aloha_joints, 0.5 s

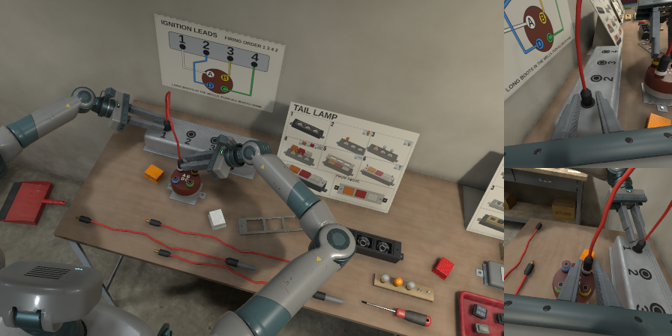R joints 84 37 -84 91 -56 49 -50, 663 -4 139, 1 83 -56, 100 -1 1, 24. L joints 78 40 -81 68 -44 48 -67, 810 147 113, 30 -84 -44, -94 -34 0, 31. Torso joints 618. Base. Camera -49 -296 1221, 57 7 -82, 25 -96 9
[1.364, 0.699, -1.405, 1.188, -0.762, 0.833, -1.165, 0.24, 1.466, 0.643, -1.471, 1.593, -0.978, 0.857, -0.873, 0.19, 0.618, 0.000, 0.000, 0.000]

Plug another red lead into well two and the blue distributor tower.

[1.624, 0.839, -1.651, 1.605, -1.067, 0.812, -0.725, 0.20, 1.645, 0.766, -1.565, 1.706, -1.065, 1.061, -0.741, 0.32, 0.617, 0.000, 0.000, 0.000]
